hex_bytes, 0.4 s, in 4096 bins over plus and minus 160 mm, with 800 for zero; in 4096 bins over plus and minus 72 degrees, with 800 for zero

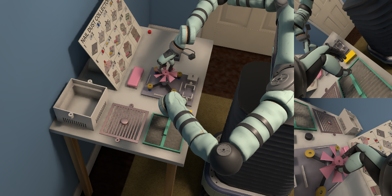R 89 1073 1005, 6 100 1, -97 6 -23, 15, tips 13 20 105, 12 58 106, 5 37 54. L 138 1069 767, 0 100 0, -37 0 -93, 33, tips 13 -16 104, 20 -62 105, 6 -62 105. Base. Camera 1166, 1 78 62, 100 -1 0

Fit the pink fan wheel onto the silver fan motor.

7FC803806800800800FEF7FE7E88007FE81A8008008008038007FC7FF800800800960800800800800800800800800800800800800
